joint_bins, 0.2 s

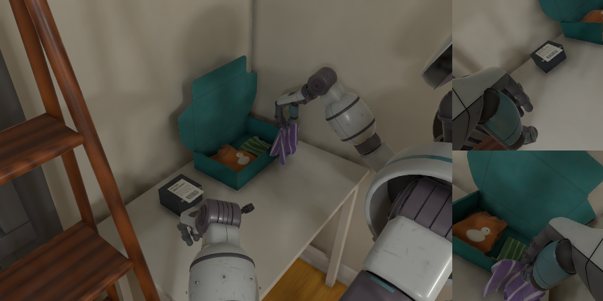R joints 42 22 4 113 23 -96 4, 705 -343 187, 2 0 -100, 100 3 2, 0, tips 22 51 152, 31 70 155, 6 67 153. L joints 26 57 -16 132 36 -73 38, 565 289 143, 4 -2 -100, -99 12 -5, 29, tips 21 -33 153, 30 -83 155, 5 -83 154. Torso joints 497. Base. Camera 7 776 999, 55 -60 -58, -74 -67 -1

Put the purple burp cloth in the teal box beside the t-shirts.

135 127 124 118 126 131 127 0 128 128 128 128 128 128 128 128 128 128 128 128 128 128 128 128 62 128 128 128 128 128 128 128 128 128 128 128 128 128
